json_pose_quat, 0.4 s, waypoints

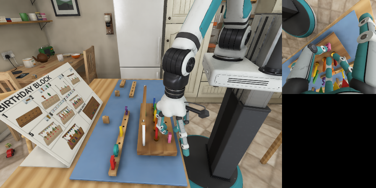R 313 452 109, 0 0 -100, 98 22 0, 24, tips 0 -21 147, 105 -34 136, 11 16 147, -12 16 147, -104 -34 137. Base. Camera 311 825 473, 25 -83 -51, -96 -27 -2
{"arm": {"position": [0.313, 0.452, 0.109], "rotation": [0.001, -0.624, -0.781, 0.000], "gripper": 0.024, "thumb": [0.000, -0.021, 0.147], "index": [0.105, -0.034, 0.136], "middle": [0.011, 0.016, 0.147], "ring": [-0.012, 0.016, 0.147], "little": [-0.104, -0.034, 0.137]}, "base": [0.000, 0.000, 0.000]}

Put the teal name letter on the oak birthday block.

{"arm": {"position": [0.352, 0.507, 0.178], "gripper": 0.025, "thumb": [0.000, -0.020, 0.147], "index": [0.113, -0.036, 0.129], "middle": [0.011, 0.017, 0.147], "ring": [-0.012, 0.017, 0.147], "little": [-0.111, -0.036, 0.131]}}
